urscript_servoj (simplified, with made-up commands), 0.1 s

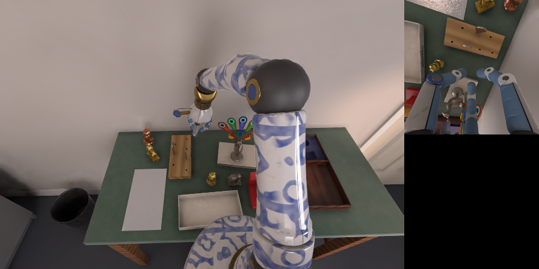R joints -3 34 15 94 -1 47 30, 558 155 213, 6 15 -99, 97 -25 2, 23, tips 0 -20 147, 17 10 146, -17 10 146. Torso joints 585. Base. Head -2 50. Camera 17 149 826, 64 -2 -76, -3 -100 0
servoj([-0.0509, 0.5960, 0.2566, 1.6339, -0.0132, 0.8255, 0.5184])
rq_move(213)
set_thumb([0.000, -0.020, 0.147])
set_index([0.017, 0.010, 0.146])
set_middle([-0.017, 0.010, 0.146])
set_torso([0.585])
set_base([0.000, 0.000, 0.0000])
set_head([-0.0287, 0.8700])

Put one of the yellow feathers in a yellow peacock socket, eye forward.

servoj([-0.2019, 0.8297, 0.1846, 1.2553, -0.0253, 1.1949, 0.7539])
set_thumb([0.000, -0.019, 0.146])
set_middle([-0.018, 0.010, 0.146])
set_base([0.000, 0.000, 0.0003])
